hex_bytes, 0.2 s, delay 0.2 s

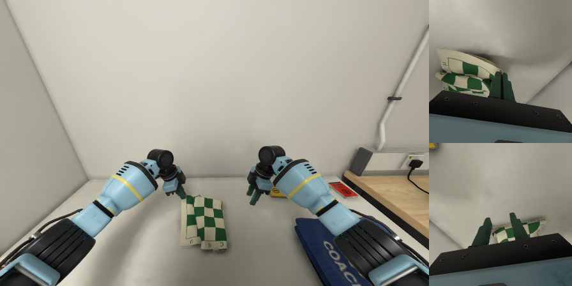R 154 459 445, -25 97 -1, 5 0 -100, 40. L -137 471 468, 28 95 10, -3 -10 99, 2. Base. Head 0 25. Camera 1404, 0 42 91, 100 0 0

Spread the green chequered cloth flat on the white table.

800800800800800800A3188680D70879E7EA81BFCF800800800800800
